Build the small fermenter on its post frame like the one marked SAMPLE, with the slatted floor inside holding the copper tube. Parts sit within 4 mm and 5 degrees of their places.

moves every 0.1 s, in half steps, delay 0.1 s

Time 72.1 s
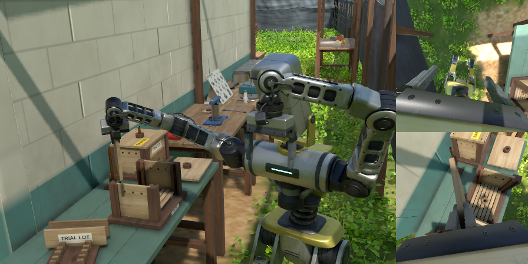C517 R407628660487583555598500522012e477612652 L542594498500600500421500561110e611561492

R518508597500556500500e492466483
R515518590502552501500e484472475
R512526572502546501500e476486468
R509528542500532500500e478498475
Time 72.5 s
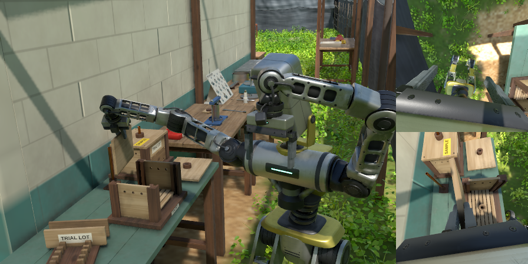C517 R411631681511583555598500480012e475606649 L542594498500600500421500561110e611561492

R505524518500518500500e486500485
Re493498494
hold
hold
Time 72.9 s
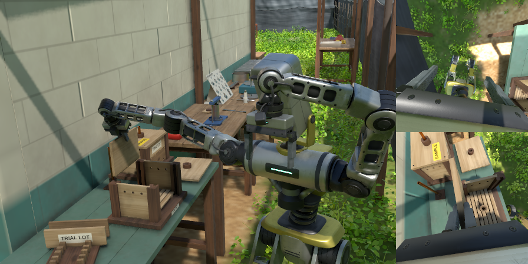C517 R412635685517583554595500468012e472605645 L542594498500600500421500561110e611561492

hold
hold
R502510501
R502522501
R500526500501500498500e501506504
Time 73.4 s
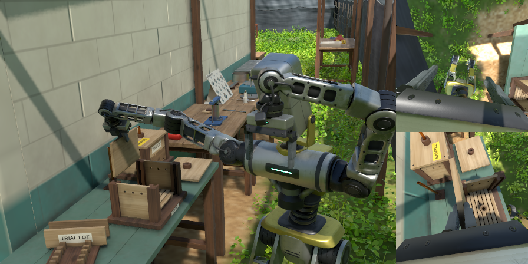C517 R412637685517583554595500469012e472606646 L542594498500600500421500561110e611561492

R500524500e501502502
R502522499e507500506
R501518498e505506506
R501508498e501504502
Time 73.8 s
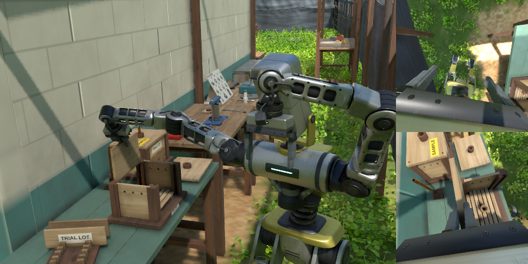C517 R412643685518582554595500469012e473607647 L542594498500600500421500561110e611561492

R501502498
hold
hold
hold
R500512500
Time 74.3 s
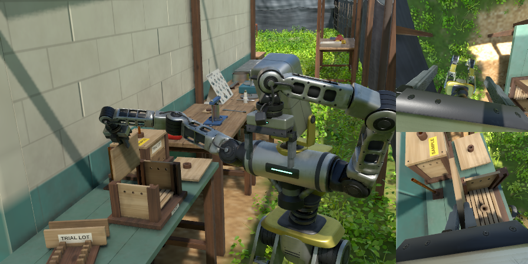C517 R412644685518582554595500469012e473608647 L542594498500600500421500561110e611561492

R502530501
R502550501
R500564500
R501572498
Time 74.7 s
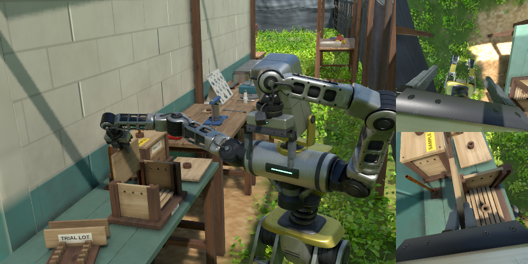C517 R412652686518582554595500469012e474609649 L542594498500600500421500561110e611561492

R501574498
R501572498
R500570500499500502500
R502564501
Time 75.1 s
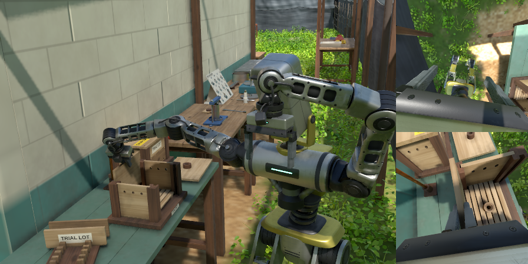C517 R412669685518582554595500469012e473613649 L542594498500600500421500561110e611561492

R502554499
R501536498
R500518500
hold
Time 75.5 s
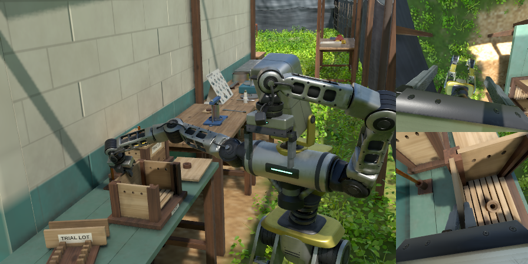C517 R412680685517583554595501469012e472616648 L542594498500600500421500561110e611561492

hold
R500500500
hold
R500500500500500500526
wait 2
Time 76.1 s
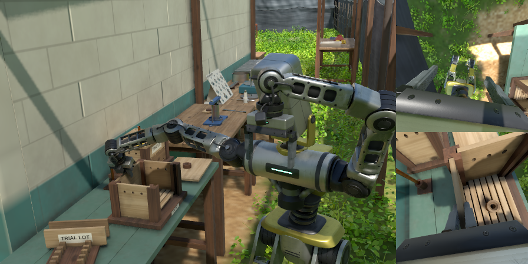C517 R412680685517583554595501469027e472616648 L542594498500600500421500561110e611561492

hold
hold
hold
hold
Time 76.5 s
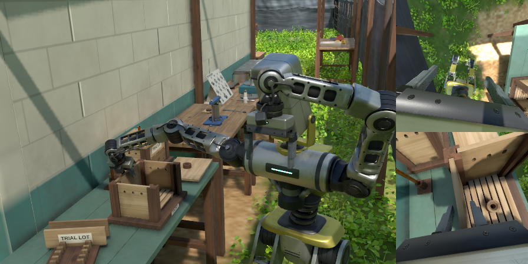C517 R412680685517583554595501469038e472616648 L542594498500600500421500561110e611561492

hold
R500486500
R500468500500498500500
R495444494500488500500
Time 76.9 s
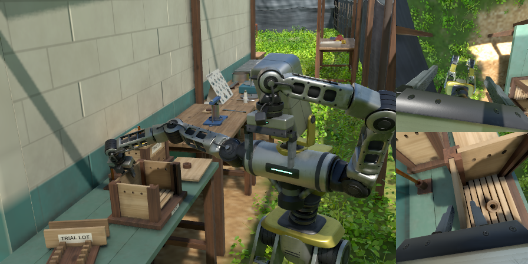C517 R412679685517583554595500469038e472616648 L542594498500600500421500561110e611561492

R487424486498474499500
R473426463496458501500
R457440440496448501500e519478512
R446462422496444501500e505496504
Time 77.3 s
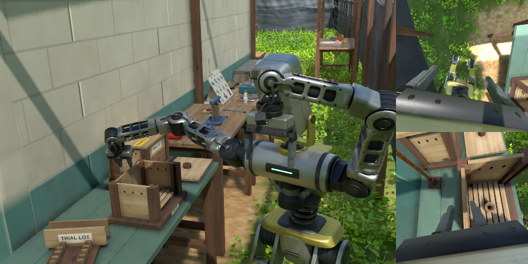C517 R409664681507584555599500487038e477608651 L543594498500600500421500561110e611561492

R442482414496442499500e495504496
R443498410496442499500e488512492
R441508408496442499500
R441516408496444499500
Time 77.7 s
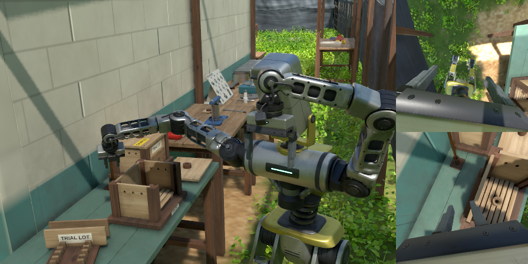C517 R397659663484585550595500531038e476609651 L542594498500600500421500561110e611561492

R443522409496444499500
R445528409494442498500
R447534412495442496500
R449540412497444497500
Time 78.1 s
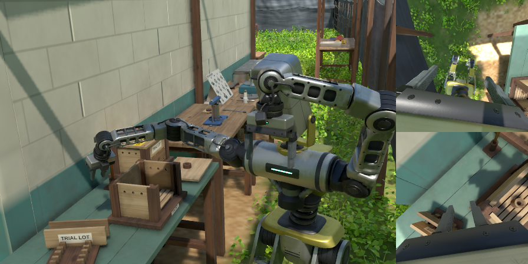C517 R384664642466587536573500568038e471615647 L543594498500600500421500561110e611561492

R450546415499444498500
R455554420499442498500
R461564426497442497500
R468572439497446497500
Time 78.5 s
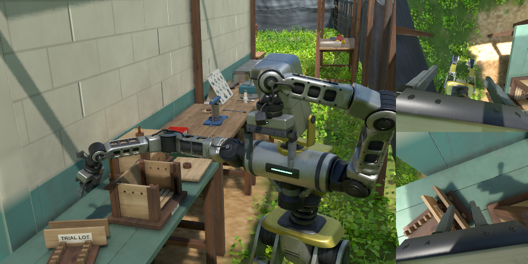C517 R374674624457589517537500593038e465626639 L542594498500600500421500561110e611561492

R475572455499452498500
R487556473501464498500
R497536489501476498500
R501516498
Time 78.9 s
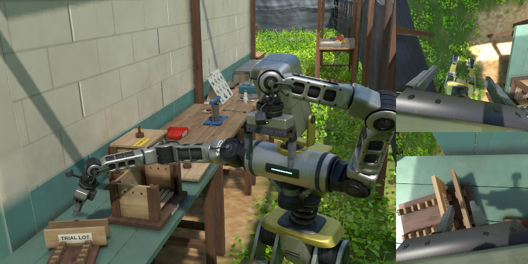C517 R368689613456590500503501600038e462635633 L542594498500600500421500561110e611561492

R500504500
R500500500
hold
hold
R500512500
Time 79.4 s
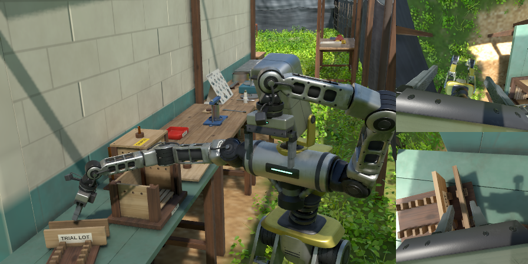C517 R368691613456590498498501600038e462636632 L543594498500600500421500561110e611561492

R500528500
R500542500500498500500
R500546500
R500542500
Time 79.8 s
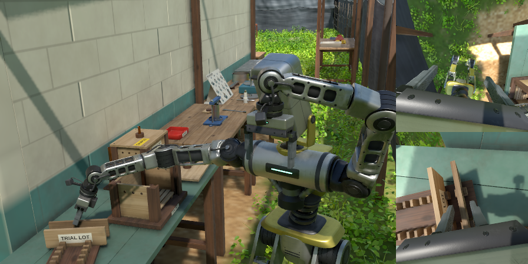C517 R368697613456590498497501600038e462638631 L542594498500600500421500561110e611561492

R500532500
R501516498
R500504500
hold
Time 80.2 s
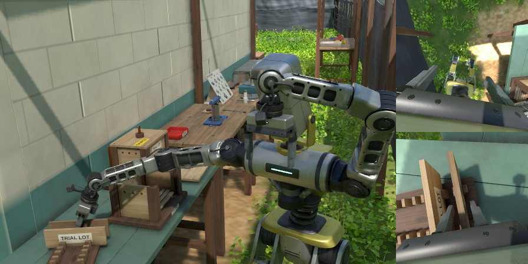C517 R368703613456590498497501600038e462641630 L542594498500600500421500561110e611561492

R500500500500500500462
hold
hold
hold
hold
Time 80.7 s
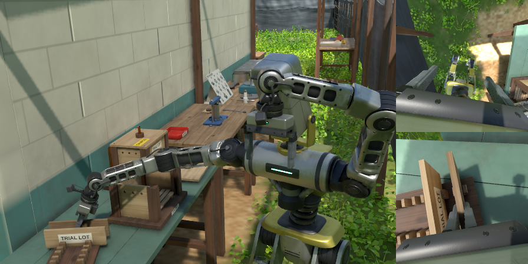C517 R368703613456590498497501600012e462641629 L542594498500600500421500561110e611561492

hold
R500486500
R500468500500502500500
R499438502500510500500
R501414502500518500500
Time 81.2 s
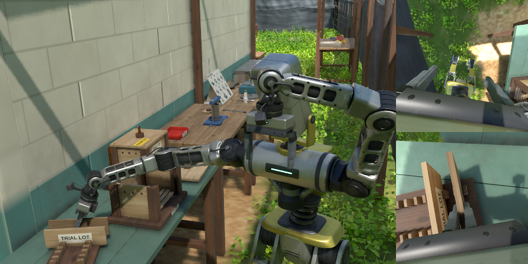C517 R368700613456590498498501600012e462639630 L542594498500600500421500561110e611561492

R509400511500532500500
R520396516500542500500
R531398524500546500500
R543404531500548500500
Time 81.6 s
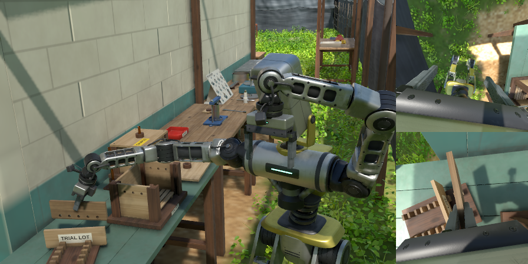C517 R370679615457590508520501598012e462632634 L542594498500600500421500561110e611561492

R555414539500548500500
R566424546500546500500
R575438551501546498500
R584450556501548498500
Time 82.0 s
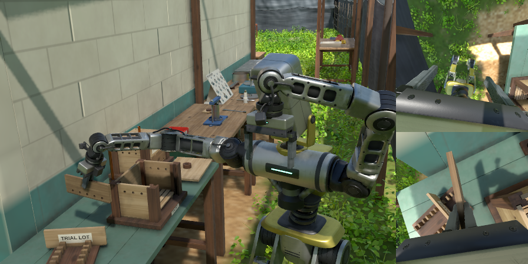C517 R382660623462590523554501584012e467622642 L542594498500600500421500561110e611561492

R588460557501548498500e551446548
R591468558501546498500e554452545
R595476559499546498500e562454545
R597484561499548498500e565460542
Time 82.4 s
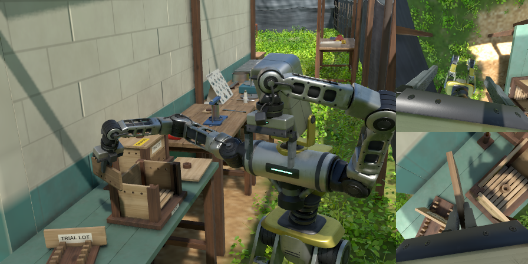C517 R401650636473590535580500560012e477610652 L542594498500600500421500561110e611561492

R597492561501548498500
R597498560501548498500
R598502558498548499500
R598506558499548498500
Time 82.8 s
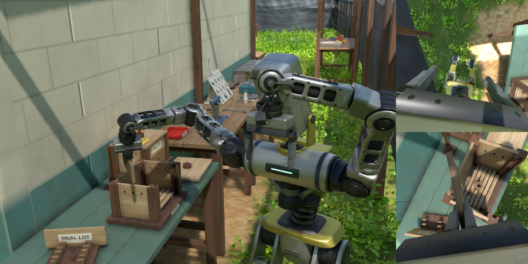C517 R422648649487590543596500528012e492602661 L542594498500600500421500561110e611561492

R597512560499546498500e570488525
R594518557501546498500e570494523
R589522551500544500500e566494517
R578524546500540500500e557496512
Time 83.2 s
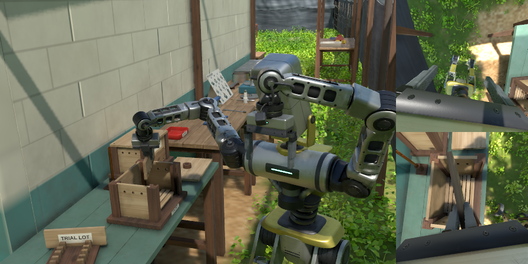C517 R443651662503590544600500492012e508599666 L542594498500600500421500561110e611561492

R555522533499530498500e537500509
R530518517499518498500
R512510508500508500500
hold
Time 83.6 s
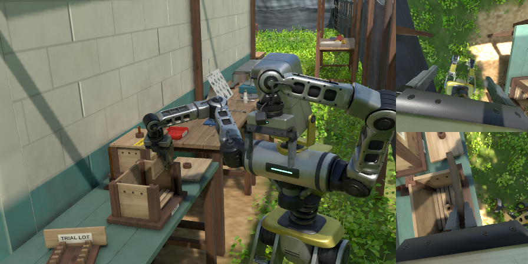C517 R456656670514590541595499469012e517599669 L542594498500600500421500561110e611561492

hold
hold
hold
R500512500
R500522500
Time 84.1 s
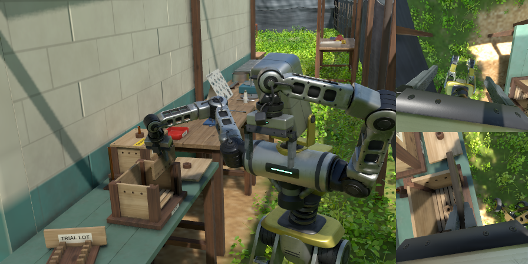C517 R456656670514590541595500468012e517599669 L542594498500600500421500561110e611561492

R500526500
R501526498
R501522498
R500518500
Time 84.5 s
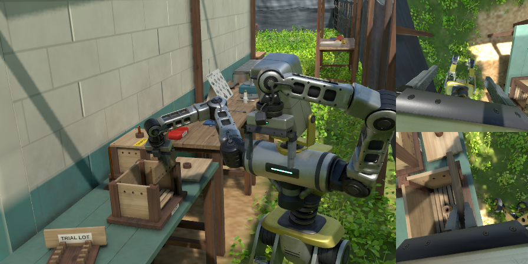C517 R456662670514590541595500469012e516600669 L542594498500600500421500561110e611561492

R500510500
hold
hold
R500512500
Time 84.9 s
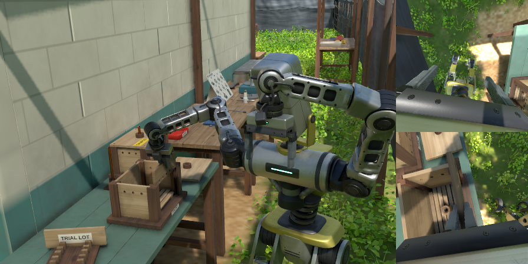C517 R456664670514590541595500469012e516600669 L542594498500600500421500561110e611561492

R500530500
R500550500502500501500e489518503
R500566500
R500574500500500500500
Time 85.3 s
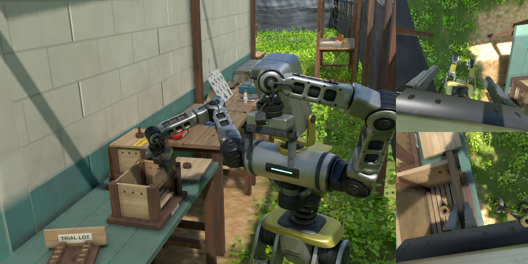C517 R456671670514590542595500468012e515602669 L542594498500600500421500561110e611561492

R500574500
R500574500
R500572500e473524498
R500564500e477526500
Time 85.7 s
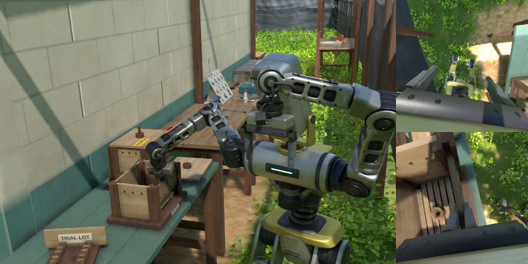C517 R456687670514590542595500468012e509606669 L542594498500600500421500561110e611561492

R500554500500500500500e478522498
R500536500
R500520500
hold
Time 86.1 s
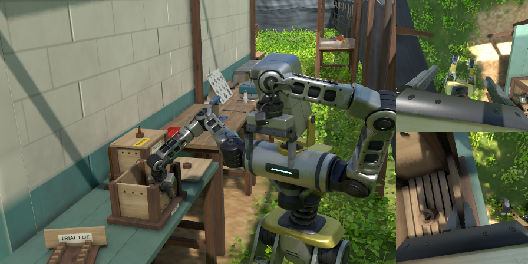C517 R456700670514590542595500468012e505611669 L542594498500600500421500561110e611561492

hold
R501500498
hold
R500502500500500500526
hold
R500500500
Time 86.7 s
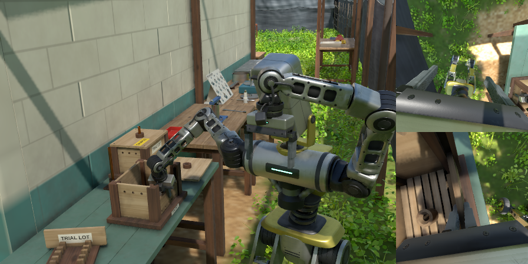C517 R456701670514590542595500468023e504611669 L543594498500600500421500561110e611561492

hold
hold
hold
R500486500
R500466500
